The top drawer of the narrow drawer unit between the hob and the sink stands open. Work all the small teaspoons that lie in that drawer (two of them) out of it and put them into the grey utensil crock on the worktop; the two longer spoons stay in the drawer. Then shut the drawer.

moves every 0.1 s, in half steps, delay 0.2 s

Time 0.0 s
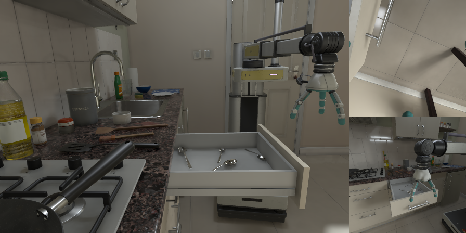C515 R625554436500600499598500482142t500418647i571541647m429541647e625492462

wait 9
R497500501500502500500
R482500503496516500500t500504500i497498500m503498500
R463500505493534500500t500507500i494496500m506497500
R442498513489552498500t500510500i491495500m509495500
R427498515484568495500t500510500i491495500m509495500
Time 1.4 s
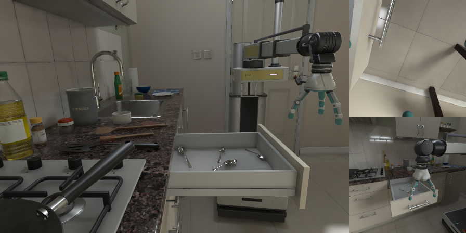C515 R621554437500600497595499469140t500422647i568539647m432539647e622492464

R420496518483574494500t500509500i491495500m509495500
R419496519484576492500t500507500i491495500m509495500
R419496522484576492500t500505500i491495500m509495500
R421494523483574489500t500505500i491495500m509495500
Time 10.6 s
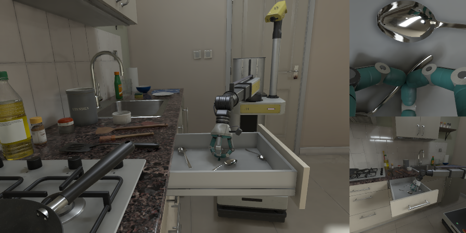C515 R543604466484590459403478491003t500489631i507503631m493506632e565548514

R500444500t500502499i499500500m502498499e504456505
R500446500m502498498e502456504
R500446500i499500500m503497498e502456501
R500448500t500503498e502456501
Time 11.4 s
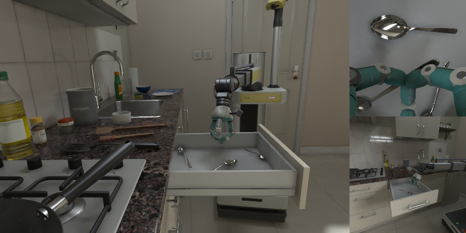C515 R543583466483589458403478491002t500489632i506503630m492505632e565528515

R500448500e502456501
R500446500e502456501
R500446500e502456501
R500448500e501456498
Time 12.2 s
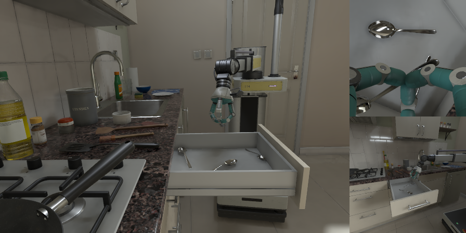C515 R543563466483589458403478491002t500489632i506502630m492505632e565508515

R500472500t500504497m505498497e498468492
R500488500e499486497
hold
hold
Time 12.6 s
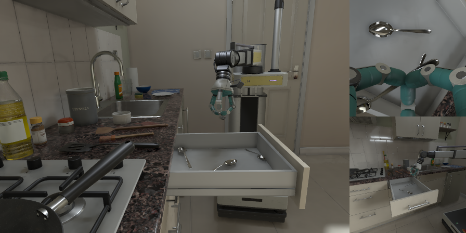C515 R543557466484590459403478491002t500489632i506502630m492505632e565502514

hold
R493494488492490497500
R483484475481478493500
R464466460466468490500
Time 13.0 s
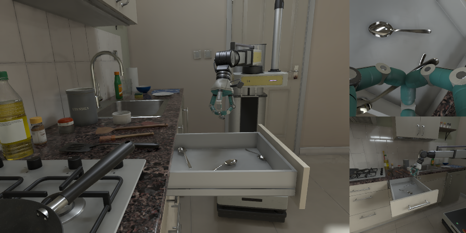C515 R543557465486589457403479489002t500489632i506502630m492505632e563502514

R445446453454464494500
R424432459448468500500i498498499m505499497
R412424470448476507500
R405424482452486512500
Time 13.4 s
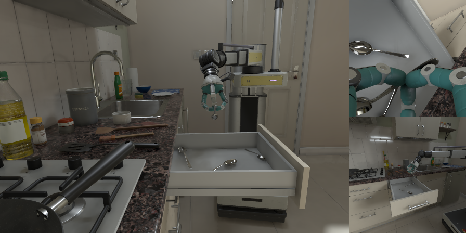C515 R532546455503572430407476472002t500489632i506502630m493505632e545502519

R403426493455494514500t500503499i497500500m504496497
R399430502460500515500
R396434510464504515500i497500499
R396438519468508517500
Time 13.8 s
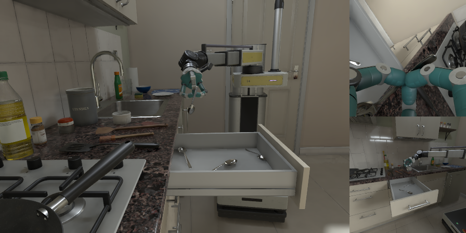C515 R510530453502545411412459477001t500489632i505502631m493506633e526502527

R394442525470512517500
R395446531475514517500
R395450535478514517500t500504498m505496496
R393454541479516515500
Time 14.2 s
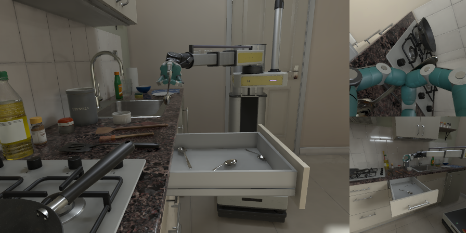C515 R487517458490524403417445495001t500489633i505502631m493506633e511502535

R393458546481518514500
R396462548484520514500
R397464550485522512500
R397468558488522511500
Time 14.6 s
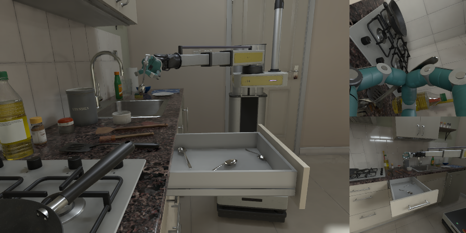C515 R463508467476509403424437513001t500490633i505502631m493506633e497502543

R398472560491520511500
R399474562492522509500
R401478563492522509500
R414482557493518507500
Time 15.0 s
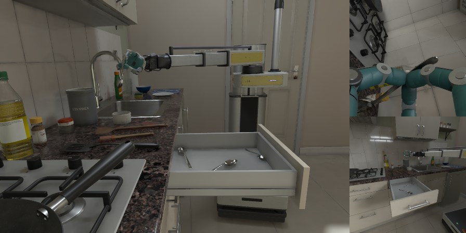C515 R439501480460499408432433530001t500490633i505502631m493506633e485502551

R428488546495516504500
R447492535498512503500
R465494525499508502500
R483496513500506500500
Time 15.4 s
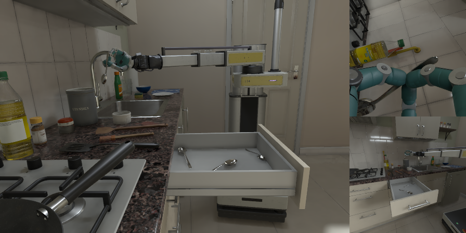C515 R423498491450494414439431540001t500490633i505502631m493506633e475502557

R495498504
hold
hold
R476500511500504500500
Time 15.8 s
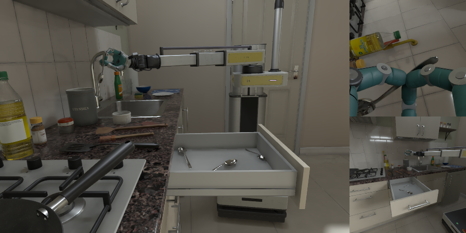C515 R421498493448494415440431541001t500490633i505502631m493506633e475502558

R449500524500510500500
R420502539500514500500
R404504550500518500500
R403504552500518500500
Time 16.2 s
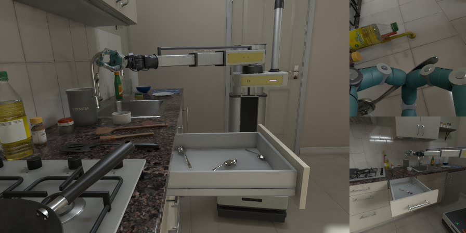C515 R410498498443494418443431545001t500490633i505502631m493506633e468502561

R411504547501518498500
R417504533504514498500
R424512518507510497500
R441534500514506490500
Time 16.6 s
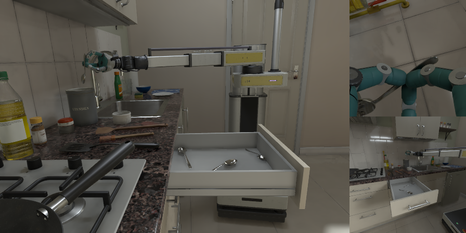C515 R390499508433496426448431551001t500490633i505502631m493506633e454502565

R459556486519502481500
R469564485521502478500
R470564491523500479500
R478562498523500479500
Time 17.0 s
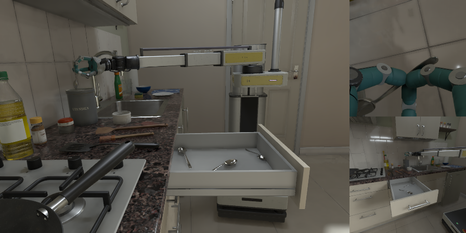C515 R379510507431513428442431543001t500490633i505502631m493506633e444502562

R485560505521500478500
R493552507519500481500
R496542510516500486500
R499530509511500490500
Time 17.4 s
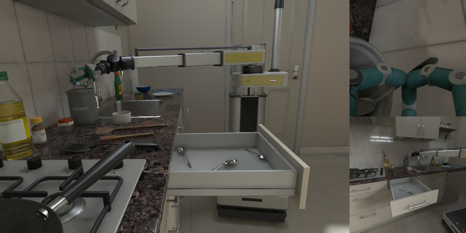C515 R376522507435533432432435533001t500490633i505502631m493506633e438502560

R499522509507500493500
hold
R501504503501500498500
hold
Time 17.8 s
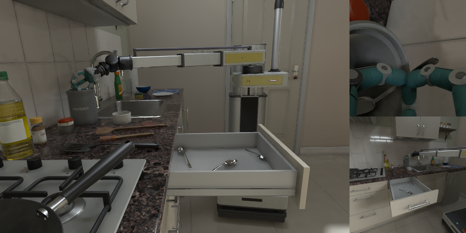C515 R375527509437541434428437529001t500490633i505502631m493506633e437502560

hold
Rt500502498i498499499m504497497
Rt500501499i499500499m501499499
Rt500499500i501500500m499500500
hold
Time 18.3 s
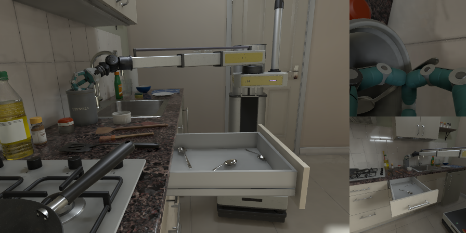C515 R375527509437541434428437529001t500490633i505502631m493506633e437502561

Rt500499500i501501500m499501500
Rt500499500i501501500m499501500
Rt500497500i503502500m497502500
Rt500494500i508505501m495503500
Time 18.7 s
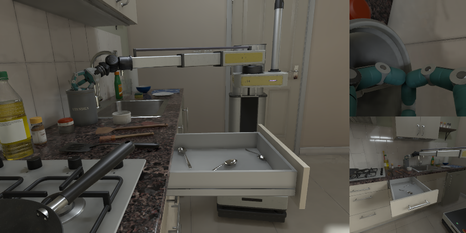C515 R375527509437541434428437529004t500488633i506503631m491507633e437502561

Rt500495499i507504501m496502499
Rt500498499m497500499
Ri502502501
Rt500501500
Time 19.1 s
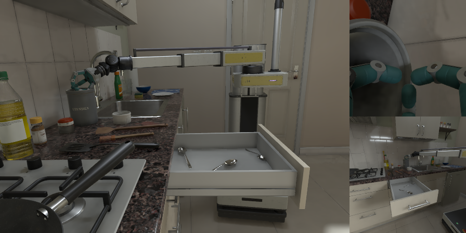C515 R375527509437541434428437529016t500483632i513507631m487509633e437502561

hold
hold
R502488497497500505500
R509476494492500509500
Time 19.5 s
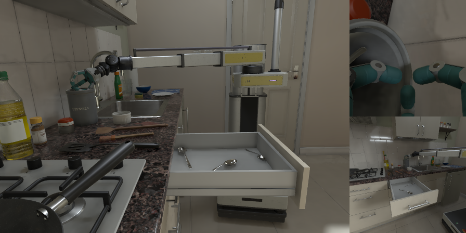C515 R375527509437541434428437529016t500484632i514508632m486508632e437502561

R524470492489500510500
R539470491489500510500
R550478485493500507500
R554490478496498502500
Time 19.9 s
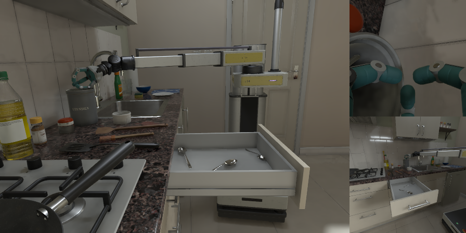C515 R380522507435532431433434534016t500484632i514508632m486508632e443502561

R557496474498496499500
R559498474498494499500
R563500471
R566500471499496497500
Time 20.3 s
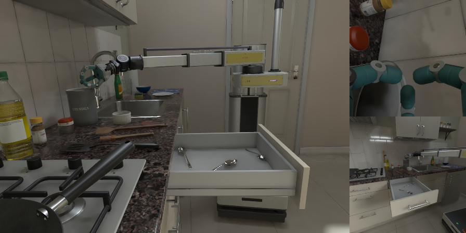C515 R393520502436530429432434533016t500484632i514508632m486508632e454502558

R571500470498494496500
R579500465496494495500
R593500462495494492500
R604500459495494490500
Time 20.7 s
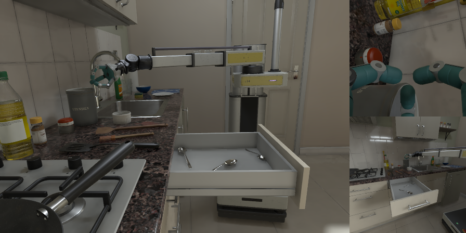C515 R409520495440530426430437532016t500484632i514508632m486508632e468502553

R615502457492494486500
R621502456489494484500
R625504456488494481500
R627504457488496478500
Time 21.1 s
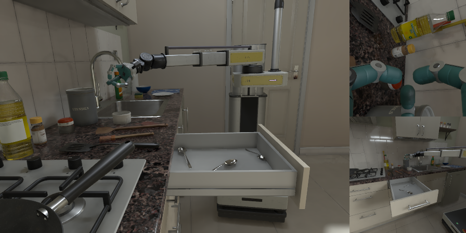C515 R433521486446531422422446532016t500484632i514508632m486508632e487501548

R626506459486496474500
R626506462485496471500
R625508463487498468500
R627508465488500464500
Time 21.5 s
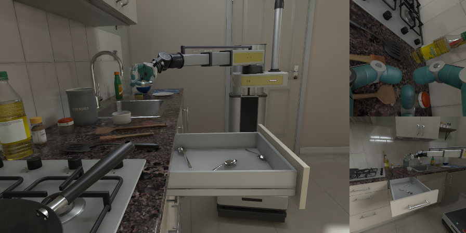C515 R461522477454532417413465535016t500484632i514508632m486508632e509502544

R627510465488502459500
R626512466488502455500
R627516467488504452500
R626518469488506448500
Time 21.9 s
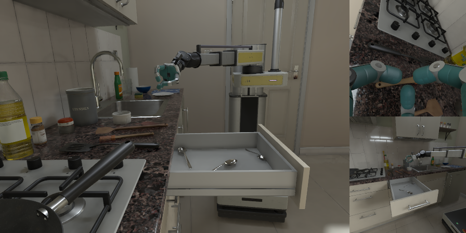C515 R490524469464537414407496538016t500484632i514508632m486508632e530502540

R627518472490510441500
R627520472492514438500
R627524472496518436500
R626526473496520431500
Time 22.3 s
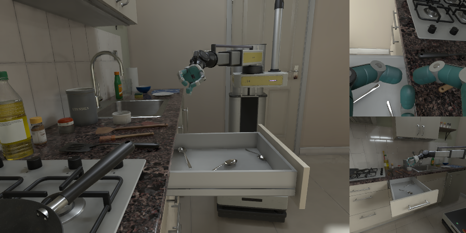C515 R518529463474543414418537543016t500484632i514508632m486508632e549502536

R622528476498526428500
R616530479502532426500
R602528482505534432500
R583526484506532442500
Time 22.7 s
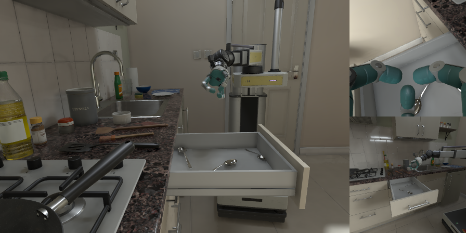C515 R545535457483553417457572555016t500484632i514508632m486508632e568502530

R562520488505528456500
R541516491502520468500
R521508497501510484500
R506502499502504494500
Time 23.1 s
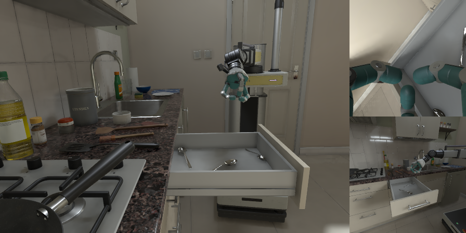C515 R560539455487561422495578562016t500484632i514508632m486508632e578502526

R500500500
R500500500500500500500
Rt500507503i494496501m506496501
Rt500507506m490506506
